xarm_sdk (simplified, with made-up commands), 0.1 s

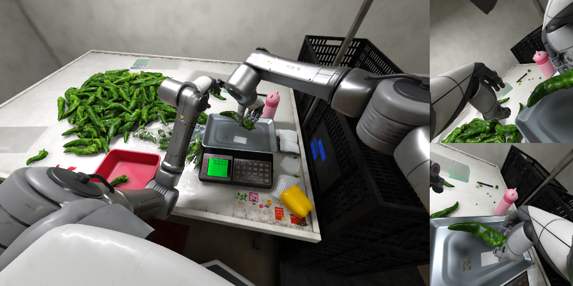R 649 204 172, -5 12 -99, 95 -31 -8, 31, tips 14 25 134, 25 73 135, 6 72 135, -11 73 131. L 663 359 212, 48 -1 -88, -88 3 -48, 51, tips 13 -17 134, 25 -84 136, 7 -84 135, -11 -84 131. Camera 124 41 639, 58 33 -75, 50 -87 0
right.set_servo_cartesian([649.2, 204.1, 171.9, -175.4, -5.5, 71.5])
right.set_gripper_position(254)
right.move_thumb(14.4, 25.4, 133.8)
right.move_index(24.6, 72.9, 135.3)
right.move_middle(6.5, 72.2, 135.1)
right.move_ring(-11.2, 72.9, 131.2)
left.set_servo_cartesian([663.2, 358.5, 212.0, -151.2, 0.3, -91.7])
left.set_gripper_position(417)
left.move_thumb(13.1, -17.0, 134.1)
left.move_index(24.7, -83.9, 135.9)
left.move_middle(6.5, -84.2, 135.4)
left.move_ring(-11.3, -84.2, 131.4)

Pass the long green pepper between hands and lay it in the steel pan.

right.set_servo_cartesian([669.5, 182.7, 166.1, -174.5, -3.8, 74.4])
right.set_gripper_position(133)
right.move_thumb(14.4, 39.9, 130.6)
right.move_index(23.9, 65.5, 133.4)
right.move_middle(6.3, 68.2, 134.4)
right.move_ring(-11.2, 70.8, 130.7)
left.set_servo_cartesian([682.4, 393.0, 240.3, -150.2, 2.4, -87.0])
left.set_gripper_position(414)
left.move_thumb(13.2, -16.7, 134.1)
left.move_index(24.7, -84.0, 135.9)
left.move_middle(6.5, -83.6, 135.3)
left.move_ring(-11.3, -83.9, 131.3)
